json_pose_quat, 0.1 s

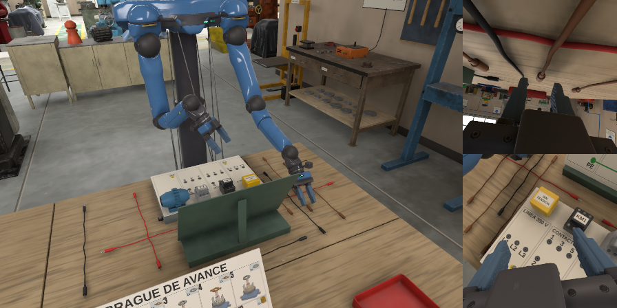R 469 -20 217, 44 44 -79, 70 -71 0, 94. L 763 241 31, 79 -5 -61, 6 100 0, 36. Base. Camera 1523 -421 846, -79 33 -51, 40 92 -2
{"right": {"position": [0.469, -0.020, 0.217], "rotation": [0.126, -0.874, -0.360, -0.302], "gripper": 0.094}, "left": {"position": [0.763, 0.241, 0.031], "rotation": [0.439, 0.027, 0.898, -0.013], "gripper": 0.036}, "base": [0.000, 0.000, 0.000]}

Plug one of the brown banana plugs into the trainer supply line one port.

{"right": {"position": [0.468, -0.020, 0.217]}, "left": {"position": [0.772, 0.241, 0.026], "rotation": [0.438, 0.027, 0.898, -0.013]}}
